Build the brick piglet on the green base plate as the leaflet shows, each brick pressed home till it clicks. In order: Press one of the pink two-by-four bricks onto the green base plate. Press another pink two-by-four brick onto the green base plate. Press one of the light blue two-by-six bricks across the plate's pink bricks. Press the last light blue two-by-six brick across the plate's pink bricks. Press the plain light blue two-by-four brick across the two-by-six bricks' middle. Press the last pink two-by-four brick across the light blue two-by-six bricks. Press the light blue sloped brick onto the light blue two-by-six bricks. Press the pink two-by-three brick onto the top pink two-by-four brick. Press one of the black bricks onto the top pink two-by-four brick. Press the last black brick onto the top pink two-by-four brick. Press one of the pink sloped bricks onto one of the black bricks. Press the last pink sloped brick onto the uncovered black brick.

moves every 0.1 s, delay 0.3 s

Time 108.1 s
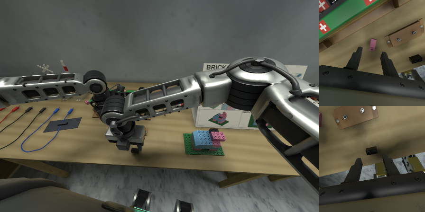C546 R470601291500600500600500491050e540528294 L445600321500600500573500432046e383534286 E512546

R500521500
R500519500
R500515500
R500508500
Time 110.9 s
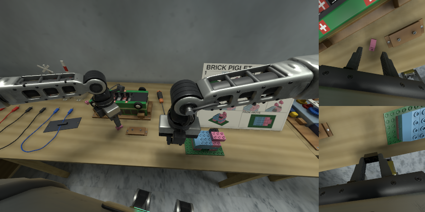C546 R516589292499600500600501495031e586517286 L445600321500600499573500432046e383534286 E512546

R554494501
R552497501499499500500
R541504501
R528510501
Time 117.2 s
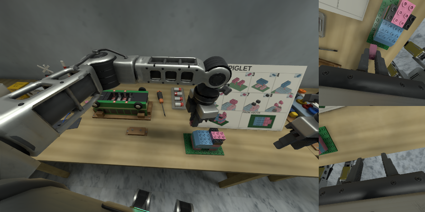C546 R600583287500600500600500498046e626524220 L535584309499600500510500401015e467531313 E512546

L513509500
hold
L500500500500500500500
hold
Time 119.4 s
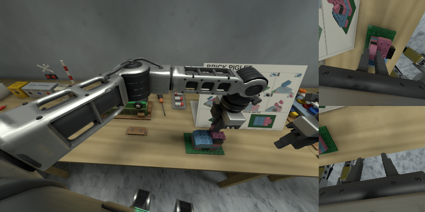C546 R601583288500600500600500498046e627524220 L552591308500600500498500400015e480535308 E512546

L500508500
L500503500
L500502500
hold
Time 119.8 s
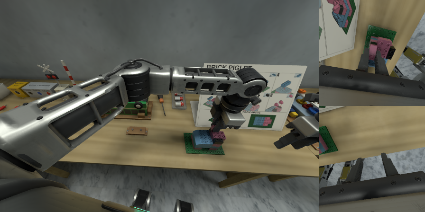C546 R601583288500600500600500498046e627524220 L552591308500600501498501400015e480535308 E512546

hold
hold
L500501500499500500519
hold
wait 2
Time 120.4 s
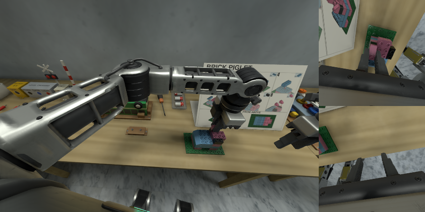C546 R600583288500600500600500498046e626524220 L552591308500600500498500400015e480535307 E512546

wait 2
L500499500
L500489500
L498477501500498500500e499486502
L485470506500492500500e486483509
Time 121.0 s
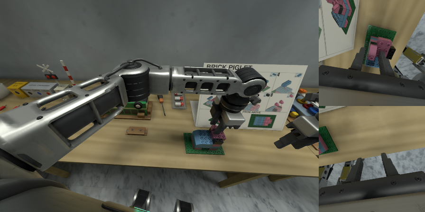C546 R600583287500600500600500498046e626524220 L552591308500600500498500400034e479535307 E512546

L469471511500485500500e471486516
L456482516500481500500e458493519
L450491518500480500500e449497518
L448497518500480500500
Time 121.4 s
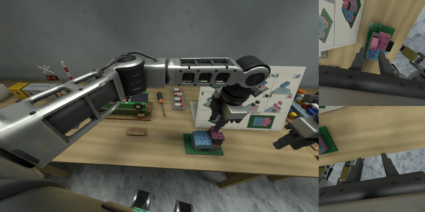C546 R600585288500600500600500498046e626525220 L545581310500600500509500400034e473531311 E512546

L447499518500480500500
L447499519500480500500
L447499519500480500500
L448499519500479500500
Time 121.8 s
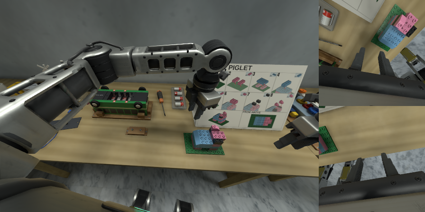C546 R600583287500600500600500498046e626524220 L524577318501600501538500408034e451529317 E512546

L448500519500479500500e449500494
L448500519500480500500e452497491
L448499518500481500500
L448499518500480500500
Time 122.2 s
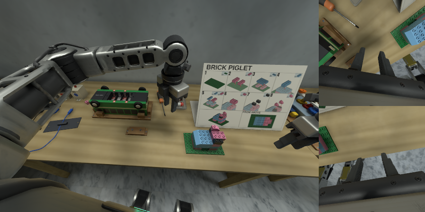C546 R600584287500600500600500498046e626524220 L501577326502600501564500424034e429530316 E512546

L447499519500480500500
L447499519501480500500
L448499519501480500500
L448499519500480500500
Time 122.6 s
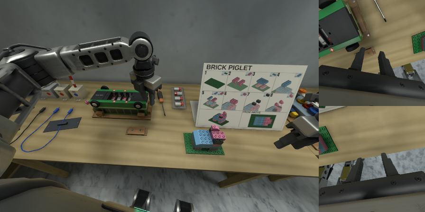C546 R600583287500600500600500498046e626524220 L481577332502600502582499443034e414530311 E512546

L447499519500480500500e472496479
L447500519501480500500e473494478
L448499519501480500500
L448499518500480501500
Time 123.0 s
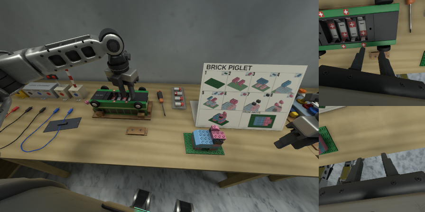C546 R600584287500600500600500498046e626524220 L455576341502600503596499473034e395530300 E512546

L447499518500480501500
L447500519501480501500
L447499519501480500500
L447499519501479500500
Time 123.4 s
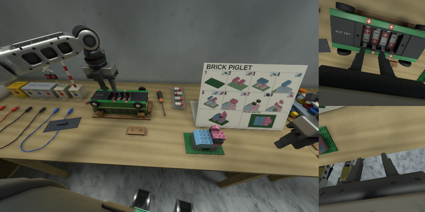C546 R600583287500600500600500498046e626524220 L433576349500600504600500503034e386528291 E512546

L447499519501479501500
L448500519501480501500
L449503518501480501500e500496501
L452514517501480500500
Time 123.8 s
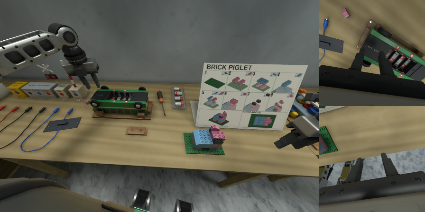C546 R600583287500600500600500498046e626524220 L410575357499600505594500533034e383529287 E512546

L458526515501480500500
L470541511500480501500
L482548507501481501500
L491543504501484501500
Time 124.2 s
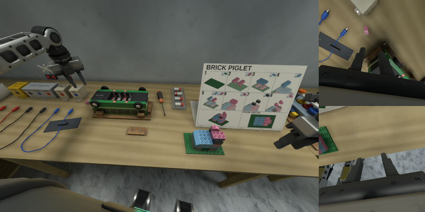C546 R600584288500600500600500498046e626524220 L389581363497600505580499559034e384529289 E512546

L496532501501488501500
L500517501
L500506500
L500500500500500500500
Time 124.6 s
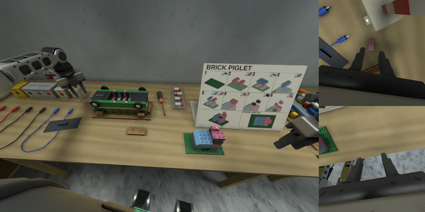C546 R600584287500600500600500498046e626524220 L384599365495600504564500577034e387535291 E512546

hold
L501500500500499500500
L501506499500497500500
L501512499500495500500
L501518499500494500500
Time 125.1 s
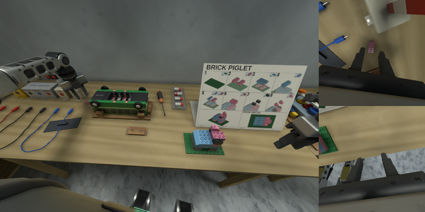C546 R600584287500600500600500498046e626524220 L384600365495600505563500578034e387536291 E512546

L501521499500494500500
L500520499
L500516499
L500508500
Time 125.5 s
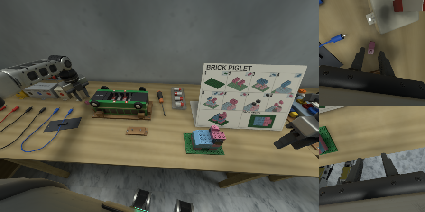C546 R600584287500600500600500498046e626524220 L384606365494600504557500582034e388538292 E512546

L500502500
hold
L500500500
L500500500500500500466
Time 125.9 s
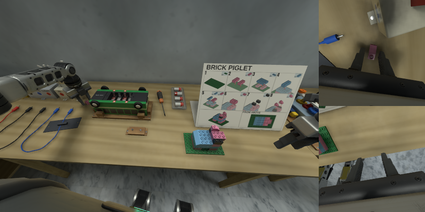C546 R600584287500600500600500498046e626524220 L384611364494600504555500583034e388540292 E512546

hold
hold
hold
hold
hold
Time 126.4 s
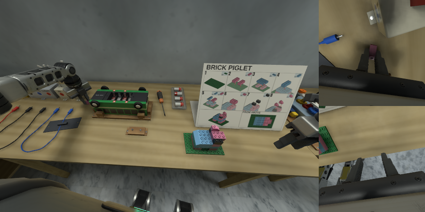C546 R600584287500600500600500498046e626524220 L384611364494600504555500583015e388540292 E512546

L500498500
L500489500
L500476500500502500500
L502462500500508500500e493483496
L504452498500515500500
L509448495499519500500
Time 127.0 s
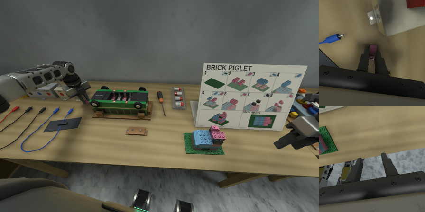C546 R600584287500600500600500498046e626524220 L384608364494600504556500583015e388539292 E512546

L515450491499520500500
L525458486500520500500
L533469480500520500500
L541483475499520500500
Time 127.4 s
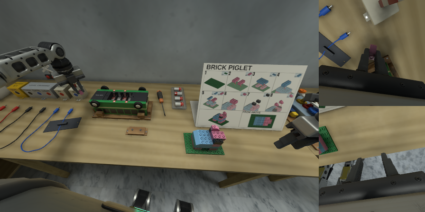C546 R600583287500600500600500498046e626524220 L388585363496600505575500566015e384531288 E512546

L546495473499520500500
L547501472499519500500
L547502472500519499500
L548503472500519499500e499499499
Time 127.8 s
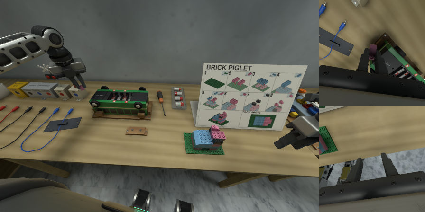C546 R600583287500600500600500498046e626524220 L404576353496600507591501541015e380529283 E512546

L548503472499520499500e502497504
L548503473499520500500
L548502473499520500500
L548502473499520499500
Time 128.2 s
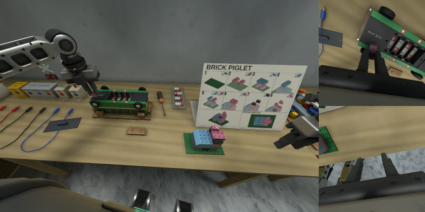C546 R600584288500600500600500498046e626524220 L425577341499600507599500513015e379528282 E512546

L548502474500519499500
L549502476500519499500
L550502477500520500500
L550502477499520500500e527502528
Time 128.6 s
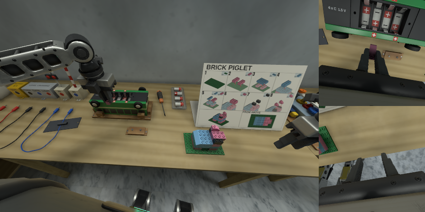C546 R600583287500600500600500498046e626524220 L443578331501600507599500487015e382529286 E512546

L550502478499519500500e532500529
L550501480500519499500
L551502481500520500500
L551502482500520500500
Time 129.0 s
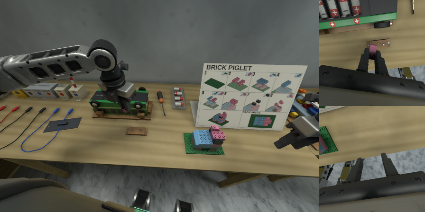C546 R600584288500600500600500498046e626524220 L467579320503600506590500456015e396531300 E512546

L552501483500520499500
L552501484500520499500
L552502484500519500500e553500515
L553502485500519500500e554499511
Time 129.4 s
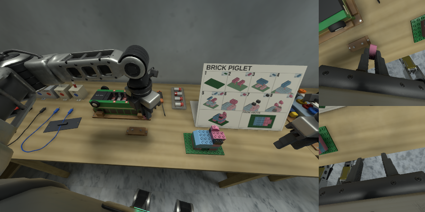C546 R600584287500600500600500498046e626524220 L489580313504600505573500431015e415532312 E512546

L553501486500520499500e552497507
L552501486500520499500
L552501486500519500500
L553501486500519499500
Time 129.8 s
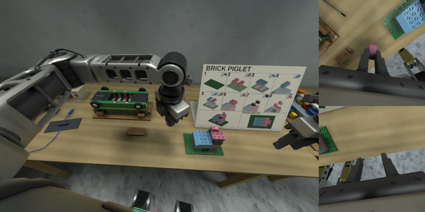C546 R600584287500600500600500498046e626524220 L512581307506600503550500413015e438532317 E512546

L553502485500520499500
L552505485500520499500
L549508486500519499500
L537512490500515499500
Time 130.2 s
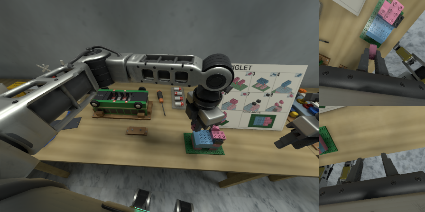C546 R600583287500600500600500498046e626524220 L534581301506600501523500403015e461531315 E512546

L523514494501511500500
L511510498501506500500
hold
hold
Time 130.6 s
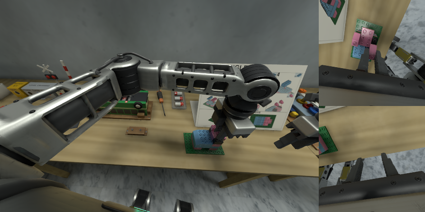C546 R600583287500600500600500498046e626524220 L551585296506600500500500400015e476533309 E512546

hold
hold
L500505500
L500508501
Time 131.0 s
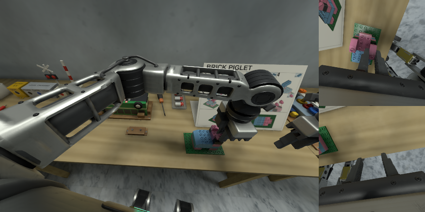C546 R600583287500600500600500498046e626524220 L552586296507600500498500400015e477534309 E512546

L500509501
L500507500499500499500
hold
L500502500500500500500
hold
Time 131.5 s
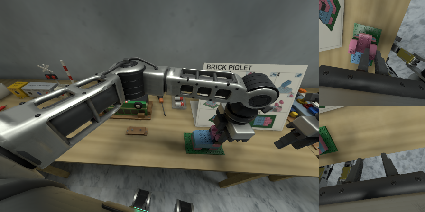C546 R600583287500600500600500498046e626524220 L552589296506600500498500400015e477535309 E512546

hold
L500502499
L500501498
hold
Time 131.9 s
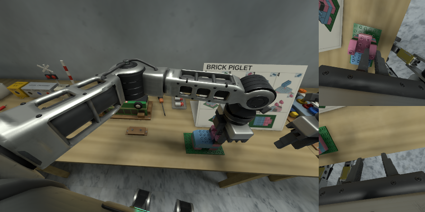C546 R601583288500600500600500498046e626524220 L552589296507600500498500400015e477536309 E512546

L500501499
L500504500
L500508500
L500511500
L500513500e501503499
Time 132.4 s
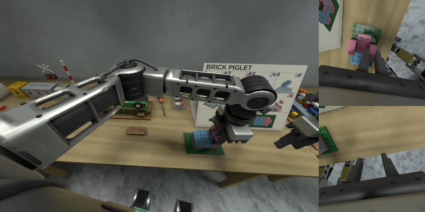C546 R600583287500600500600500498046e626524220 L552590296507600500498500400015e477536309 E512546

hold
hold
L500507500
L500502500
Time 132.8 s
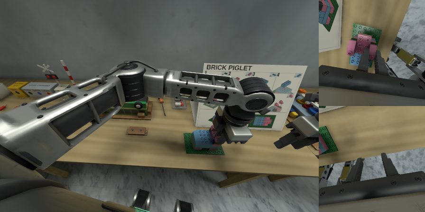C546 R601584288500600501600500498046e627524220 L552591296508600500498500400015e477536309 E512546

L500501500
hold
L500500500
hold
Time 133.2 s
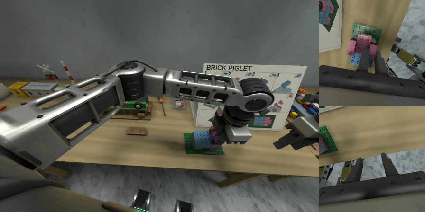C546 R600584287500600500600500498046e626524220 L552591296507600500498500400015e477536309 E512546

L500500500500500500540
hold
hold
hold
hold
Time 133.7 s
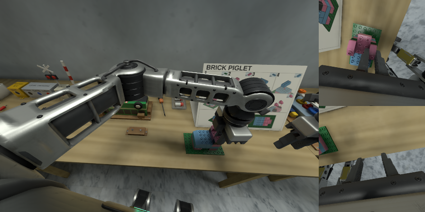C546 R600584288500600500600500498046e626524220 L552591296507600500498500400037e477536309 E512546

hold
L500499500
L500491500
L499481500
L495469501
L490462502
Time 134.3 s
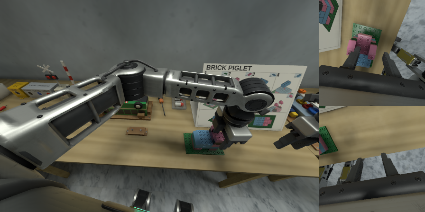C546 R600584287500600500600500498046e626524220 L552591296507600500498500400055e477536309 E512546

L479463504
L468469505
L461475507e465486513
L461481507
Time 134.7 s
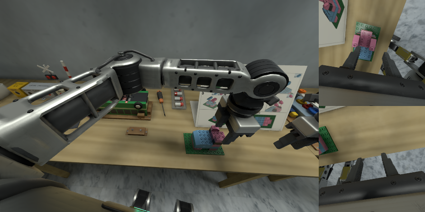C546 R600584287500600500600500498046e626524220 L550579296507600500498500400055e475530310 E512546

L470493506
L480504504
L490506502
hold
